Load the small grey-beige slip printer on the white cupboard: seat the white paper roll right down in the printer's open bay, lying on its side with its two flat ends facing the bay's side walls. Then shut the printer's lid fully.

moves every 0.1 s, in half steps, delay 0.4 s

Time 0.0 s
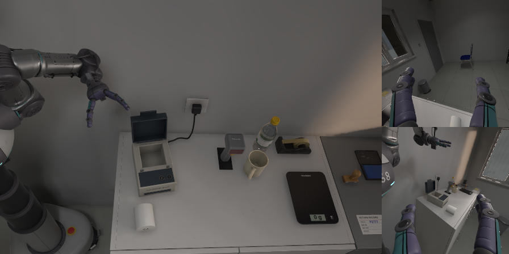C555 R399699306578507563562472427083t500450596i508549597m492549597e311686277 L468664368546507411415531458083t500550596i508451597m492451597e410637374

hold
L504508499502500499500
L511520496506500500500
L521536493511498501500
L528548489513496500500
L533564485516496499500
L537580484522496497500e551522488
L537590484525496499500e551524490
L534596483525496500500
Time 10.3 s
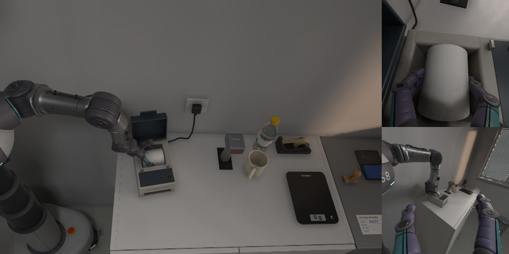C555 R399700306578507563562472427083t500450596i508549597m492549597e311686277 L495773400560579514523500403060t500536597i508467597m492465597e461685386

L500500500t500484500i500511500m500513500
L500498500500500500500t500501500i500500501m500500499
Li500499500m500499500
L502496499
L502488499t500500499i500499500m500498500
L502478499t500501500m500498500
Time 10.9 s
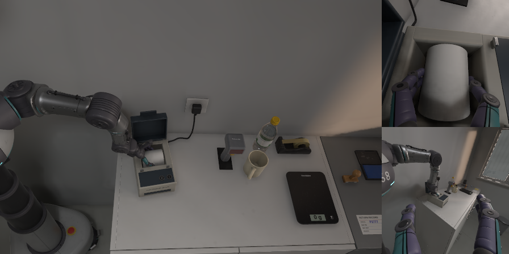C555 R399700306578507563562472427083t500450596i508549597m492549597e311686277 L495773400560579513523499403061t500537597i508466598m492465597e461685386

L499464498t500503499i500497500m500496499
L497452499t500505499i500498500m500495499
L497438503501500496500i500499500
L497428505502500493500m500499500
L495416506503500491500t500499500i500499499m500502500
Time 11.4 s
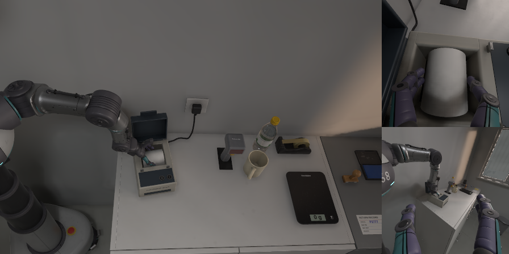C555 R399700306578507563562472427083t500450596i508549597m492549597e311686277 L495769400560579513523499403063t500538597i508464598m492464598e461681386

L494408508503500491500t500498500e463424495
L494406514503500489500t500498500e456424501
L493408523503500489500t500498500e452428515
L488424543503500489500e458440534
L486442561501498491500
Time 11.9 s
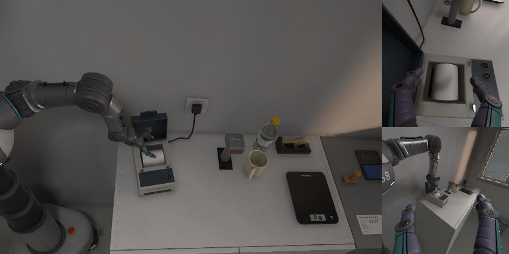C555 R399700306578507563562472427083t500450596i508549597m492549597e311686277 L494749401565574515523500403067t500541596i508463597m492462597e454663387

L483468566502498493500
L484490564502500493500
L489500552
L491502538
L494502521
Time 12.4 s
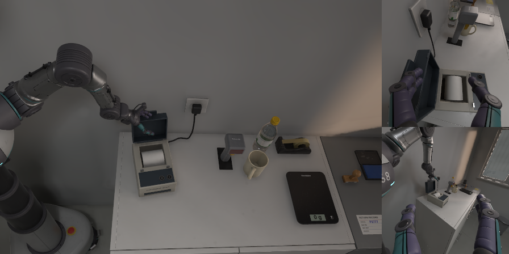C555 R399700306578507563562472427083t500450596i508549597m492549597e311686277 L491731414571568517523500403065t500539596i508463597m492462597e444649397

hold
hold
hold
L501514497
L504528492
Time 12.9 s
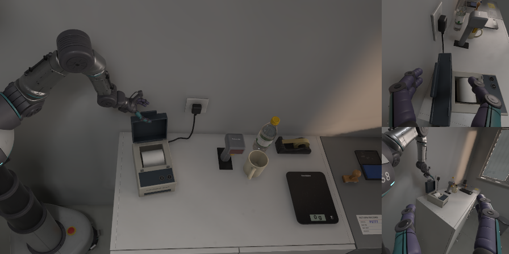C555 R399700306578507563562472427083t500450596i508549597m492549597e311686277 L489731422573567517523500403065t500539596i508463597m492462597e444650405

L507532481501500502500
L509526470
L508510460
L509494455
L513490448
L517492440
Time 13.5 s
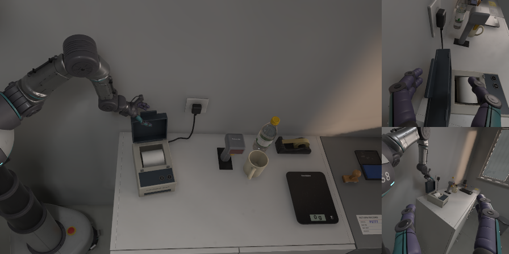C555 R399700306578507563562472427083t500450596i508549597m492549597e311686277 L490737419572567517523500403065t500539596i508462597m492462597e449654402

L520502429e496508428
L524514421e500520420
L521530420e503536424
L521542426e505546429
L516550438
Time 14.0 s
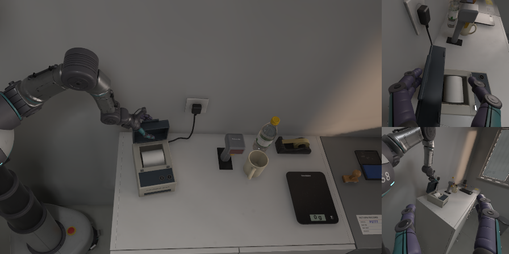C555 R399700306578507563562472427083t500450596i508549597m492549597e311686277 L494736405572567517523500403066t500539596i508462597m492462597e448655388

L514552452
L510548465
L507542475
L505534484
L503528489
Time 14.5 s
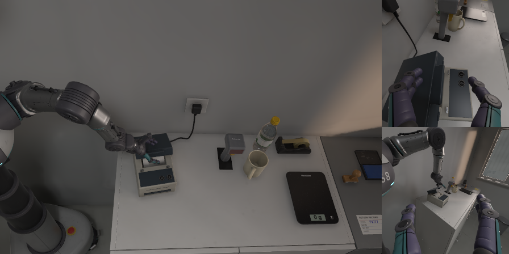C555 R399700306578507563562472427083t500450596i508549597m492549597e311686277 L499746386572567517523500403065t500539596i508462597m492462597e450667371

L502522493
L501518496
L501516497
L500520500
hold
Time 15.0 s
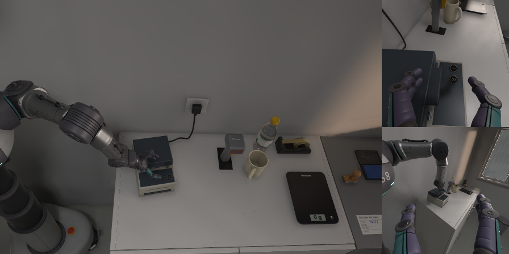C555 R399700306578507563562472427083t500450596i508549597m492549597e311686277 L501756381572567517523500403065t500539596i508462597m492462597e452676367

hold
L501510502m500503502
Lm500504502
L499506503t500502500i500498500m500502502
L499484503498500501500t500505500i500495500m500499502
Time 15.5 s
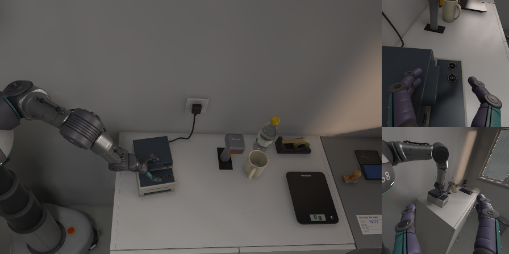C555 R399700306578507563562472427083t500450596i508549597m492549597e311686277 L501758380573566518523502403066t500539596i508462597m492460596e452678365

L494460500500500500500t500508500i500491500m500494502
L480438496t500508501i500490500m500490500
L462432491t500507500e458434488
L446440488
L439454486
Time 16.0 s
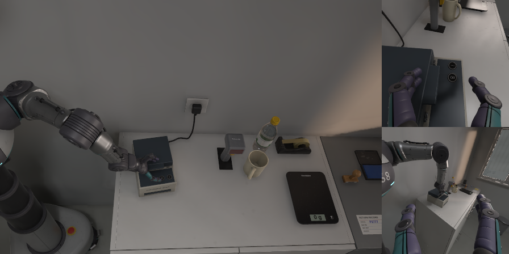C555 R399700306578507563562472427083t500450596i508549597m492549597e311686277 L501756380572567518523502403071t500542596i508459597m492460597e450674365

L446468488
L457480490
L477492495
L493498498
hold
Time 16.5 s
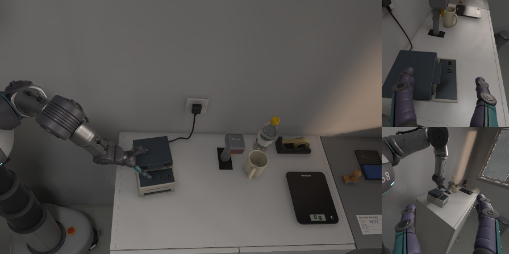C555 R399700306578507563562472427083t500450596i508549597m492549597e311686277 L489741377573566518523502403083t500550596i508450597m492450597e438660361

hold
hold
hold
hold
hold
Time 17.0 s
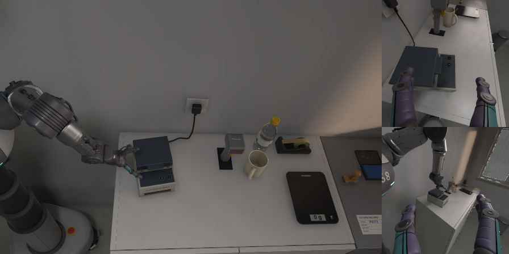C555 R399700306578507563562472427083t500450596i508549597m492549597e311686277 L484740376572567518523502403083t500550596i508450597m492450597e436659360

hold
hold
hold
hold
hold
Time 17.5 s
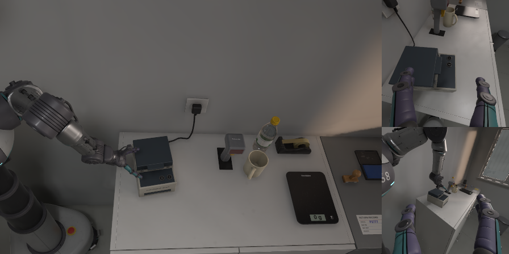C555 R399700306578507563562472427083t500450596i508549597m492549597e311686277 L485740376572566518523502403083t500550596i508450597m492450597e436659360

done
